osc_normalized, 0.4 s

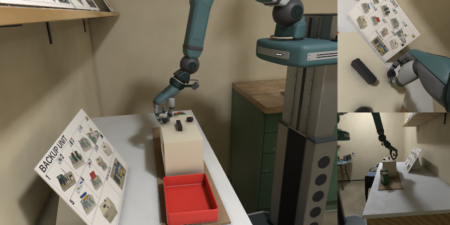R 585 19 187, 0 -2 -100, 100 4 0, 6, tips 7 32 124, 20 63 126, 6 43 70. Camera 785 1007 587, -20 -92 -35, -97 23 -5

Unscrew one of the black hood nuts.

[0.000, 0.000, 0.000, 0.000, 0.000, 0.000, 0.69, -0.012, -0.123, 0.024, 0.003, 0.124, 0.025, 0.000, 0.000, 0.000]
